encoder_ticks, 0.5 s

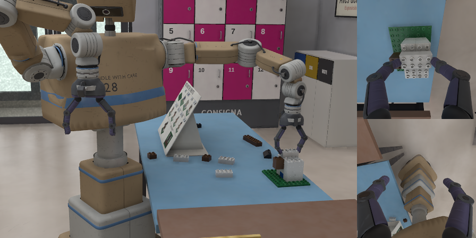R joints 139 35 -115 127 -70 32 -47, 309 -240 296, 0 0 -100, -69 -73 0, 110, tips 0 -63 146, 0 63 146. L joints 98 55 -117 60 -73 13 -22, 410 546 110, 0 1 -100, 47 88 1, 56, tips 0 36 146, 0 -37 146. Torso joints 482. Base. Camera 1376 -797 629, -75 61 -24, 63 78 1
3631,2447,737,3498,1255,2417,1513,110,0,-63,146,0,63,146,3166,2679,720,2735,1216,2198,1800,56,0,36,146,0,-37,146,482,0,0,2048

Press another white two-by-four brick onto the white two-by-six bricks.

3629,2444,735,3491,1254,2417,1509,110,0,-63,146,0,63,146,3128,2667,720,2713,1248,2203,1798,41,0,0,133,0,14,124,481,0,0,2048
